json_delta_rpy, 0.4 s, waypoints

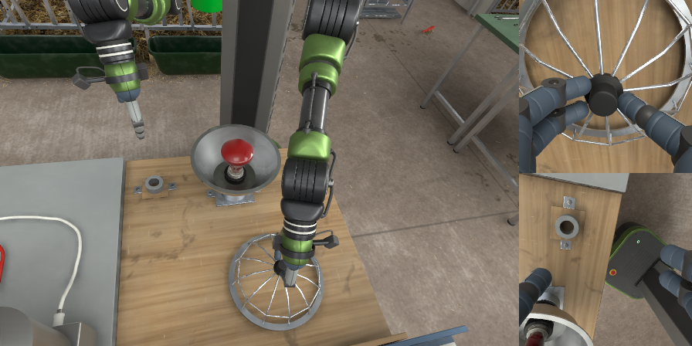R 582 -105 223, -13 -12 -98, -72 -67 18, 90, tips 0 -54 145, 12 52 146, -12 53 147. L 753 313 76, 0 0 -100, 96 29 0, 22, tips 0 18 143, 12 -20 145, -12 -21 145. Base. Camera 1019 250 715, -61 -7 -79, -26 96 12

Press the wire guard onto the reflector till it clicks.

{"right": {"position": {"x": -0.4, "y": -0.1, "z": 0.0}, "grip": 0.72, "thumb": {"thumb_x": 0.0, "thumb_y": -0.1, "thumb_z": -0.1}, "index": {"index_x": 0.0, "index_y": -0.3, "index_z": 0.0}, "middle": {"middle_x": 0.0, "middle_y": -0.4, "middle_z": 0.0}}, "left": {"position": {"x": 0.1, "y": 0.0, "z": 0.0}, "rotation": {"roll": 0.0, "pitch": -0.1, "yaw": 0.0}, "grip": 0.24, "thumb": {"thumb_x": 0.0, "thumb_y": 5.8, "thumb_z": 1.6}, "index": {"index_x": 0.0, "index_y": -3.0, "index_z": 1.0}, "middle": {"middle_x": 0.0, "middle_y": -1.9, "middle_z": 1.0}}, "base": {"forward": -0.1, "left": 0.1, "turn_left": 0.0}}
